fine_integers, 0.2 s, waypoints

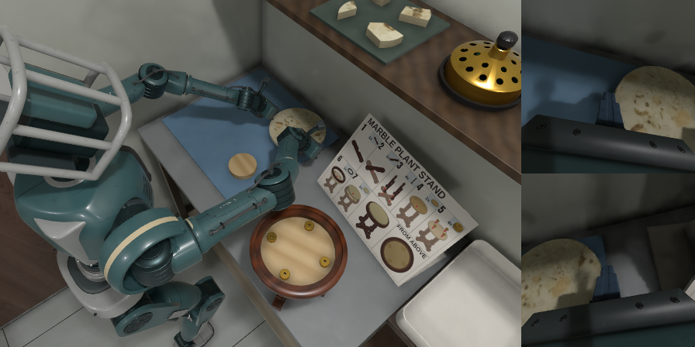R 716 -114 52, 70 -7 -71, -8 -100 2, 0. L 731 114 52, 72 -4 -70, -6 -100 0, 0. Base. Camera 32 -572 1073, 37 42 -83, 74 -67 -1
71621,-11379,5206,28644,-1072,11686,0,73112,11411,5206,28732,-832,12152,0,0,0,0

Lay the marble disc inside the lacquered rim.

71624,-10475,5206,28765,-962,11750,26,73032,10430,5106,28616,-936,12073,5,4,-8,0
